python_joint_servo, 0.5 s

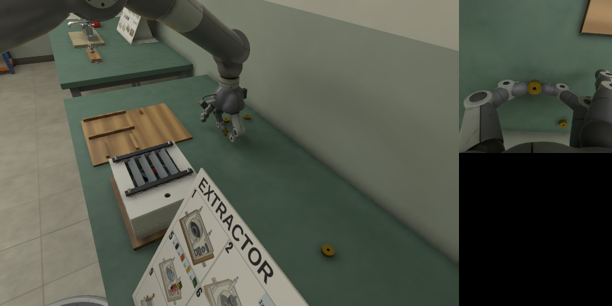R joints -8 65 11 58 -30 68 -87, 765 160 28, 1 0 -100, 6 100 0, 22, tips 0 -26 158, 30 115 164, 0 20 160, -30 115 165. Torso joints 823. Base. Camera 344 -406 511, 48 62 -63, 81 -58 5
arm.servo_j([-0.134, 1.136, 0.186, 1.004, -0.527, 1.184, -1.518])
arm.gripper.move(0.022)
arm.move_thumb(0.000, -0.026, 0.158)
arm.move_index(0.030, 0.115, 0.164)
arm.move_middle(0.000, 0.020, 0.160)
arm.move_ring(-0.030, 0.115, 0.165)
torso.move(0.823)
base.move(0.000, 0.000, 0.000)

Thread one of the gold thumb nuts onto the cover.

arm.servo_j([-0.089, 0.880, 0.248, 1.278, -0.553, 1.179, -1.706])
arm.gripper.move(0.008)
arm.move_thumb(0.000, -0.023, 0.157)
arm.move_index(0.030, 0.106, 0.170)
arm.move_middle(0.000, 0.016, 0.159)
arm.move_ring(-0.030, 0.106, 0.171)
